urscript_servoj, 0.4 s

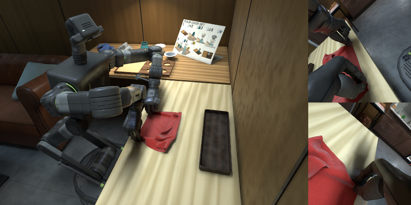R joints 121 17 -117 120 -78 99 6, 367 -133 16, 0 0 -100, 1 -100 0, 0, tips 15 38 125, 25 48 125, 6 49 125, -10 40 62, -21 39 56. L joints 88 49 -83 126 92 -57 -17, 366 64 16, 0 0 -100, 0 100 0, 0, tips 15 -38 124, 24 -50 125, 6 -51 126, -10 -40 64, -21 -40 58. Torso joints 175. Base. Camera 678 -723 696, -27 76 -59, 95 29 -7
servoj([2.1060, 0.2903, -2.0454, 2.0983, -1.3653, 1.7303, 0.1040]) # right
rq_move(255) # right
set_thumb([0.015, 0.038, 0.125]) # right
set_index([0.025, 0.048, 0.125]) # right
set_middle([0.006, 0.049, 0.125]) # right
set_ring([-0.010, 0.040, 0.062]) # right
set_little([-0.021, 0.039, 0.056]) # right
servoj([1.5304, 0.8546, -1.4426, 2.1905, 1.6076, -0.9957, -0.2915]) # left
rq_move(255) # left
set_thumb([0.015, -0.038, 0.124]) # left
set_index([0.024, -0.050, 0.125]) # left
set_middle([0.006, -0.051, 0.126]) # left
set_ring([-0.010, -0.040, 0.064]) # left
set_little([-0.021, -0.040, 0.058]) # left
set_torso([0.175])
set_base([0.000, 0.000, 0.0000])

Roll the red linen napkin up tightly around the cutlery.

servoj([2.1539, 0.2992, -2.0255, 2.1202, -1.3180, 1.7454, 0.1001]) # right
rq_move(254) # right
set_thumb([0.017, 0.058, 0.117]) # right
set_index([0.022, 0.040, 0.122]) # right
set_middle([0.005, 0.041, 0.120]) # right
set_ring([-0.010, 0.040, 0.058]) # right
set_little([-0.021, 0.040, 0.053]) # right
servoj([1.5631, 0.8639, -1.4155, 2.2159, 1.6419, -1.0242, -0.2663]) # left
set_thumb([0.017, -0.056, 0.117]) # left
set_index([0.021, -0.042, 0.122]) # left
set_middle([0.005, -0.039, 0.121]) # left
set_ring([-0.010, -0.040, 0.060]) # left
set_little([-0.020, -0.040, 0.055]) # left
set_base([0.000, 0.000, -0.0002])
